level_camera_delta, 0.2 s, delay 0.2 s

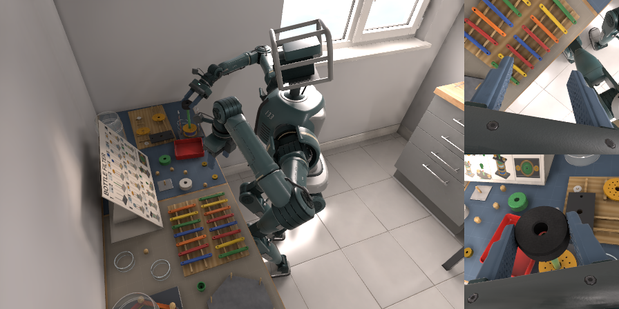R -203 779 1173, -63 52 -57, -67 0 74, 53. L -32 637 647, -13 99 11, 64 0 77, 59. Base. Camera 979, 1 69 72, 100 -2 0

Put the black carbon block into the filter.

R500542500500500500497 L500500500500500500499 B500500500
